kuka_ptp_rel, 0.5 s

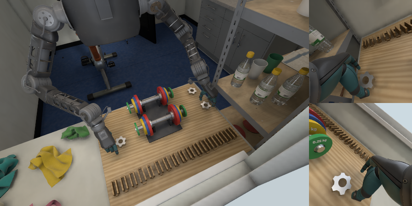R joints 20 40 -50 104 17 -57 41, 502 -158 58, 0 0 -100, 97 23 0, 45, tips 15 6 125, 15 88 126, 7 44 74, -10 40 66. L joints -22 42 2 112 12 -60 52, 419 442 60, 0 -1 -100, -87 -49 1, 46, tips 15 -5 124, 15 -88 125, 6 -44 74, -10 -40 66. Torso joints 487. Base. Camera 888 -11 788, -62 16 -77, 32 94 -7

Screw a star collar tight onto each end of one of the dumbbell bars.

R: PTP_REL {A1 -1.88, A2 -2.14, A3 -1.60, A4 2.02, A5 -4.15, A6 -1.51, A7 1.58}
R: GRIP(45.6)
L: PTP_REL {A1 -0.78, A2 2.15, A3 -0.40, A4 -1.36, A5 3.03, A6 4.29, A7 -3.41}
